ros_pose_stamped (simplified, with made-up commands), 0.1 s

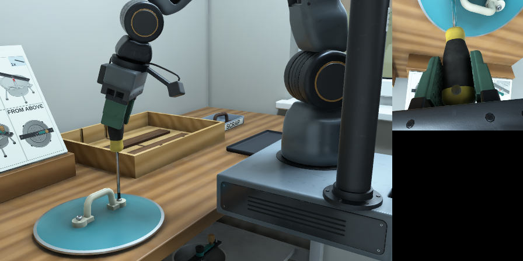R 355 274 199, 27 14 -95, -46 89 0, 32. Base. Camera -207 797 368, 56 -79 -25, -81 -58 -1
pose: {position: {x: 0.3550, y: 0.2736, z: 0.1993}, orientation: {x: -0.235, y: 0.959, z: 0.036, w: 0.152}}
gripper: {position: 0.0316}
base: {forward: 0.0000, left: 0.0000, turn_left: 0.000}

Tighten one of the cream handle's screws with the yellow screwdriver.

pose: {position: {x: 0.3554, y: 0.2748, z: 0.1973}, orientation: {x: -0.071, y: 0.986, z: 0.015, w: 0.152}}
gripper: {position: 0.0218}
